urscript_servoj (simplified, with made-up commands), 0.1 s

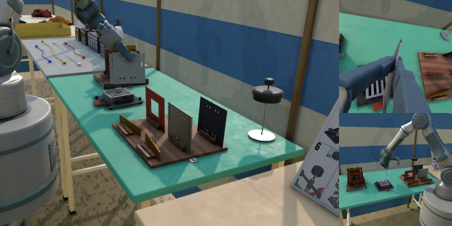R joints -55 31 110 112 -40 115, 492 394 1052, 66 -10 -75, -11 -99 4, 2. Torso joints 253. Camera 194 -995 1369, 30 88 -37, 95 -32 3
servoj([-0.9513, 0.5458, 1.9136, 1.9507, -0.6947, 2.0066])
rq_move(248)
set_torso([0.253])

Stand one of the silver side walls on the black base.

servoj([-0.9901, 0.5402, 1.9288, 1.8871, -0.6138, 1.9554])
rq_move(255)
